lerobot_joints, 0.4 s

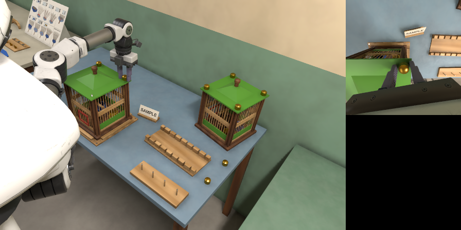R joints -59 101 97 54 77 91 -7, 806 354 248, 0 0 -100, 21 -98 0, 33. Torso joints 675. Base. Camera 100 -441 889, 63 46 -63, 63 -77 7
{"j1.pos": -59.2, "j2.pos": 100.8, "j3.pos": 96.9, "j4.pos": 54.4, "j5.pos": 77.0, "j6.pos": 90.9, "j7.pos": -6.5, "grip.pos": 30, "t1.pos": 675.5, "forward.pos": 0.0, "left.pos": 0.0, "turn_left.pos": 0.0}

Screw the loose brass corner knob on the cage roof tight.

{"j1.pos": -59.4, "j2.pos": 102.3, "j3.pos": 99.7, "j4.pos": 55.2, "j5.pos": 74.6, "j6.pos": 89.2, "j7.pos": -60.0, "grip.pos": 30, "t1.pos": 675.5, "forward.pos": 0.0, "left.pos": 0.0, "turn_left.pos": 0.0}
